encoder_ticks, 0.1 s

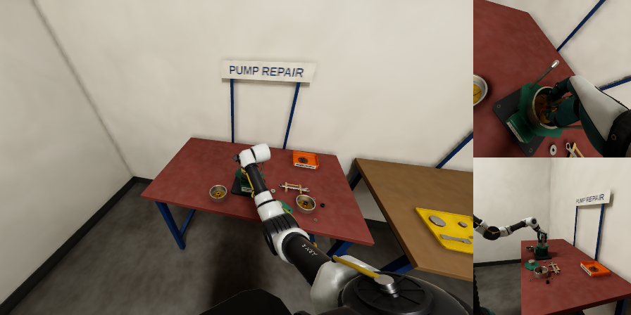R joints 37 11 70 2 -69 8, 635 -343 147, 3 -3 -100, 98 -21 4, 18, tips 14 31 123, 24 63 125, 5 65 125, -11 42 56, -22 41 51. Torso joints 438. Base. Camera 74 -37 733, 73 -30 -62, -38 -92 0
2474,2168,2845,2070,1263,2144,18,14,31,123,24,63,125,5,65,125,-11,42,56,-22,41,51,438,0,0,2048

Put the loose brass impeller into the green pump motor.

2503,2175,2905,2076,1177,2141,18,14,31,123,24,63,125,5,64,125,-11,42,57,-22,41,53,438,0,0,2048
